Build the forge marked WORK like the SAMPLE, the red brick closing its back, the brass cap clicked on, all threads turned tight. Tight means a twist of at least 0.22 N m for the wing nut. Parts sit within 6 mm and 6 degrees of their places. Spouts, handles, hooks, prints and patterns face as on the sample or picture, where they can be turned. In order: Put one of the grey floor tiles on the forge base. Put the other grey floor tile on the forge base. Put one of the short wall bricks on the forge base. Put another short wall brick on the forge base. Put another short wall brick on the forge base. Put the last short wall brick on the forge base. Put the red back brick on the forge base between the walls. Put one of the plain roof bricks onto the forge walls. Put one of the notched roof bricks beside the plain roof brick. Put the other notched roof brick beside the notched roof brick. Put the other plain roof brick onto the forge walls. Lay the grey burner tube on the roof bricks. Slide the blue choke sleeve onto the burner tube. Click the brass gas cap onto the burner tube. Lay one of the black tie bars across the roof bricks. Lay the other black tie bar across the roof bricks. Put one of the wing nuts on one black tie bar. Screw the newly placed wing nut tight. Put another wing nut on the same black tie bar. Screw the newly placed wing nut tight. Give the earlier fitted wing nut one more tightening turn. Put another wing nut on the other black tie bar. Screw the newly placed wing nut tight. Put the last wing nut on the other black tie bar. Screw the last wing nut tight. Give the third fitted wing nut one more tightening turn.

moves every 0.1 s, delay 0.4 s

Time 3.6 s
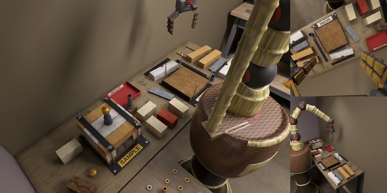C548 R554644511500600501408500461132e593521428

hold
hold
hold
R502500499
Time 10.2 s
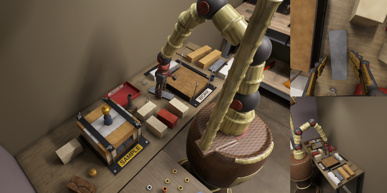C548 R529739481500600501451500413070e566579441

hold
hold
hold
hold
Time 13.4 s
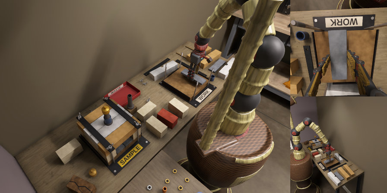C548 R584722503500600501431500428053e598568441

R501514501
R501516500
R501511500
R501504499
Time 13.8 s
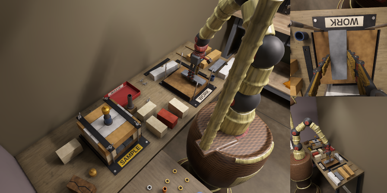C548 R584723503500600501431501428053e598569442

hold
R501499498
hold
R501500499500500501510
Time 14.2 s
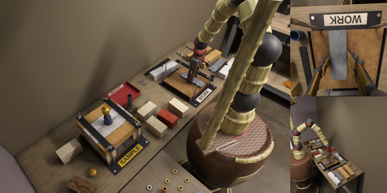C548 R584729504500600501431501428053e597572447

R501500499500500501507
hold
hold
hold
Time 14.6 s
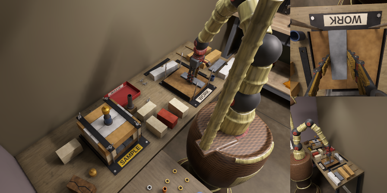C548 R584729504500600501431501428053e597572447

R501499499
R501496499
R501486499
R502476501500499500500
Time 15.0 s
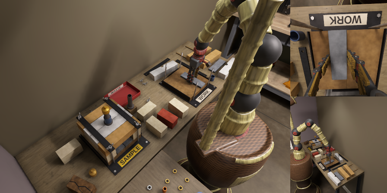C548 R584729504500600501431500428056e597572447

R511474508500490500500
R521481516500479500500
R529488524500470500500
R534494528500466500500
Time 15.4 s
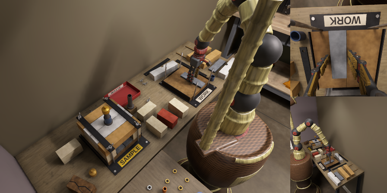C548 R584726504499600501431500428060e597571446

R536496529500464500500
R537497530501463500500
R536497529501463499500
R535499528501463499500
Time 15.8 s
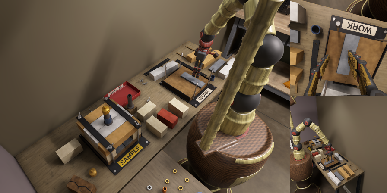C548 R593719511499600501457500410060e601569444

R534500528501464499500
R533502527501466500500
R530505524501469500500
R527508521501472499500
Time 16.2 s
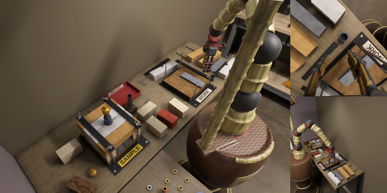C548 R608719524499600500508500400060e608572451

R522511517501476499500
R518514514501480499500
R511517509501487500500
R506517505501493500500
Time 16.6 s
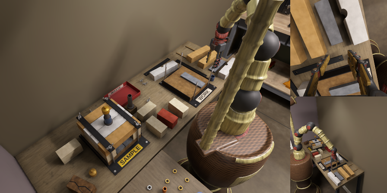C548 R622721535499600500553501415060e615577459

R502511500501497500500
R500502499
hold
hold
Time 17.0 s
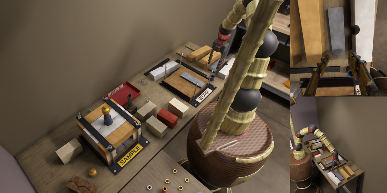C548 R629728540499600500572501431060e619583466

hold
hold
R499499499
R498499498
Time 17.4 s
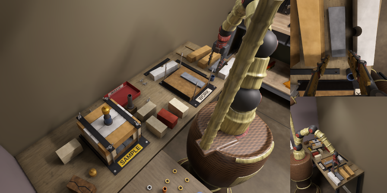C548 R629729540499600501573501432060e619585468

R498498498
hold
hold
hold
R500505498
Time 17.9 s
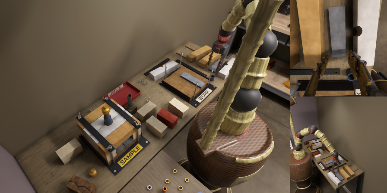C548 R629730541499600501573501432060e619585468

R501512498500500499500
R501516498
R500515499
R500512498
R500508498
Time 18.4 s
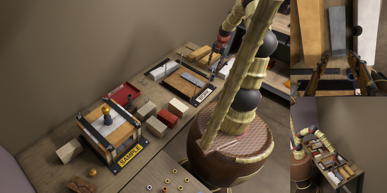C548 R629730540499600501573501432060e619585468

R500502499501500500500
hold
hold
R499498499500500500481
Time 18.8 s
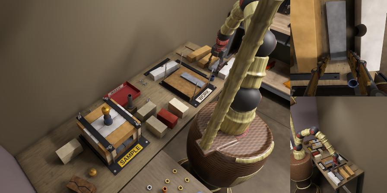C548 R629737540500600500573500432060e619589471

hold
hold
hold
hold
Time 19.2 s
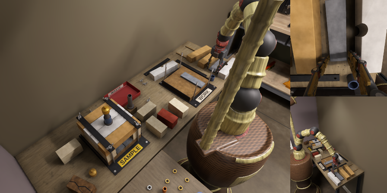C548 R629738540500600501573501432060e620590472

R500498498
hold
hold
hold
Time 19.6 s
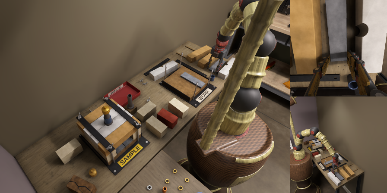C548 R629738540500600501573501432053e620590472

hold
hold
R500485499
R497471498500501500500
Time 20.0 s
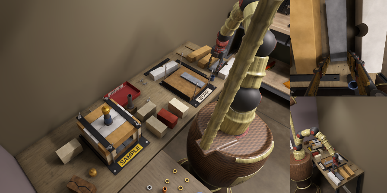C548 R629738540500600501573501432053e620590472

R487459494501508500500
R474456485501516499500
R461455479501524499500
R453456475500529500500
R449459473499532500500
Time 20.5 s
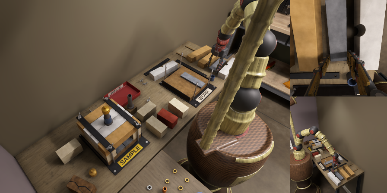C548 R629734540499600500573501431053e619587469

R449461473499533500500
R448462472500534500500
R447463472500534501500
R447463472500534501500
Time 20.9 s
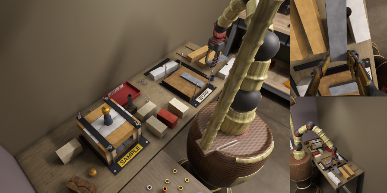C548 R615717533500600501548501412053e611574456

R447464471499534500500
R445470471500536500500
R444482470500536500500
R450507472499532501500
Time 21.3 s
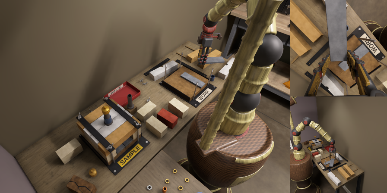C548 R593702522500600501501501400053e603564441

R459530478499526501500
R475546486499517501500
R488549493499508500500
R498545497499503500500
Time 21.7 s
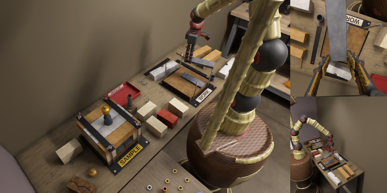C548 R570690510500600502452502412053e597559428

R501538498
R502529498
R502523498
R501512499
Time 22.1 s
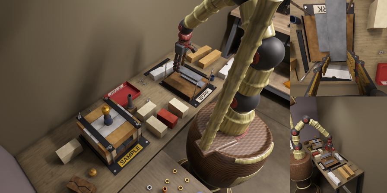C548 R558707504500600501431501428053e590564435

hold
R501498500500500500500
hold
hold
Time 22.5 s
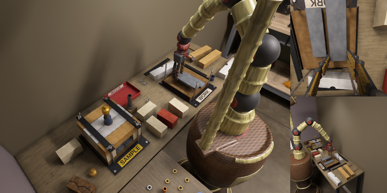C548 R558721503500600501430500429053e586570442

hold
hold
R502497499
R503497500499500499500
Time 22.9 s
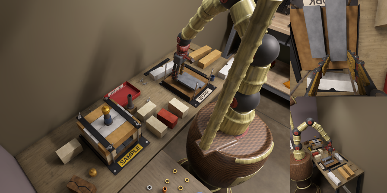C548 R558722503499600501430500429053e586571443

hold
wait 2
R502506499498500499500
R502515499497500498500
R502517499
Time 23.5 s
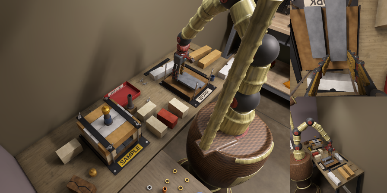C548 R558722504500600501430500429053e586571444

R501513500500500499510
R501505499500501500505
hold
R502499499500500499500
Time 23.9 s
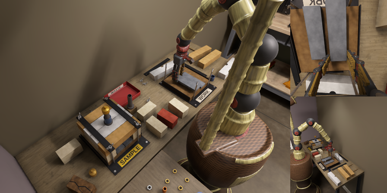C548 R558725504501600499430500429053e585573446

hold
hold
R502498498
R511497490
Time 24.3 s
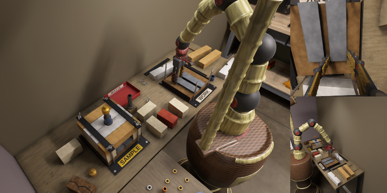C548 R558729504501600499429500429053e583575448

R521496481
R527496475
R526496474
R521495479503500496500
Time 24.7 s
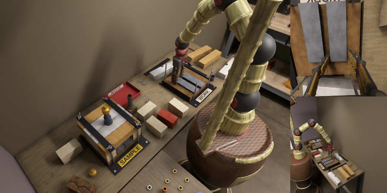C548 R558729503502600499430501429058e583575448

R514494484507500492500
R506493490511500489500
R501493494512500489500
R501494501508500492500
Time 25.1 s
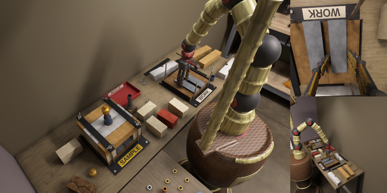C548 R567728495502600499430501429058e588571443

R505496505
R508498508
R509499508
R508499506
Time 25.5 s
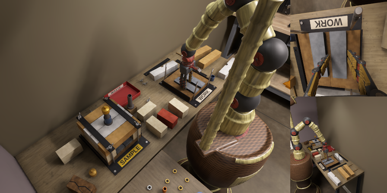C548 R571726490515598512431519430058e587569433

R506499504
hold
hold
hold
